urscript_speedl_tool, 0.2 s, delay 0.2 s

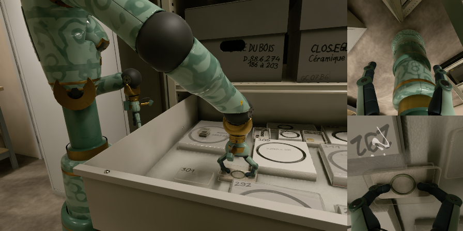R 138 315 483, 0 100 1, -89 0 46, 36, tips 0 -26 84, 0 21 84. L -147 253 727, 0 100 0, 36 0 -93, 83, tips 0 50 96, 0 -49 97. Camera 323, -2 29 96, 100 7 0

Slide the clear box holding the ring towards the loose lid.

speedl(in_tool([0.000, 0.000, 0.000, 0.00, 0.00, 0.00]), a=5) # right
rq_move(113) # right
set_thumb([0.000, 0.000, 0.000]) # right
set_index([0.000, 0.000, 0.000]) # right
speedl(in_tool([0.000, 0.000, 0.000, 0.00, 0.00, 0.00]), a=5) # left
rq_move(0) # left
set_thumb([0.000, 0.000, 0.000]) # left
set_index([0.000, 0.000, 0.000]) # left
